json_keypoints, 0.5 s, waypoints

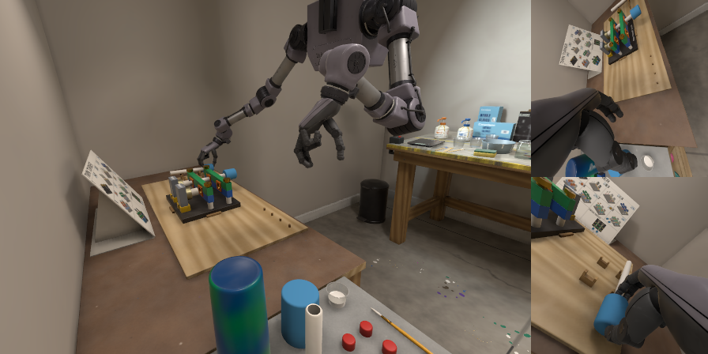R 423 -629 66, 16 0 -99, 99 -1 16, 49, tips 15 15 124, 23 79 125, 5 79 125, -11 40 59, -27 38 54. L 450 343 298, 4 38 -93, -52 80 30, 65, tips 15 -7 125, 24 -86 125, 5 -87 125, -11 -40 66, -27 -37 60. Base. Camera 890 787 466, -49 -81 -32, -85 53 -5
{"right": {"points": [403.6, -628.7, 184.7, 388.4, -628.7, 60.7, 456.6, -629.3, 71.6], "thumb": [14.5, 14.8, 124.3], "index": [23.4, 78.6, 125.4], "middle": [5.0, 79.0, 125.3], "ring": [-11.4, 40.1, 59.3], "little": [-27.1, 37.6, 54.2]}, "left": {"points": [445.0, 297.7, 409.0, 428.1, 376.6, 310.7, 472.1, 308.9, 285.2], "thumb": [15.2, -7.1, 124.6], "index": [24.1, -86.5, 125.3], "middle": [5.0, -87.3, 125.1], "ring": [-11.3, -40.3, 66.0], "little": [-27.0, -37.5, 59.5]}, "base": [0.0, 0.0, 0.000]}

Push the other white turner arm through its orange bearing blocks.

{"right": {"points": [372.4, -556.6, 239.0, 362.9, -556.4, 116.3, 416.7, -556.8, 124.2], "thumb": [18.4, 47.8, 116.3], "index": [22.4, 61.6, 122.4], "middle": [5.0, 61.9, 121.0], "ring": [-11.6, 41.9, 55.7], "little": [-27.3, 39.4, 50.9]}, "left": {"points": [444.8, 297.7, 408.8, 427.9, 376.7, 310.5, 471.9, 308.9, 285.0], "thumb": [15.3, -7.1, 124.5], "index": [24.5, -86.3, 125.6], "middle": [5.0, -87.8, 125.2], "ring": [-11.3, -40.3, 65.3], "little": [-27.1, -37.2, 59.8]}, "base": [-0.1, 0.0, 0.000]}
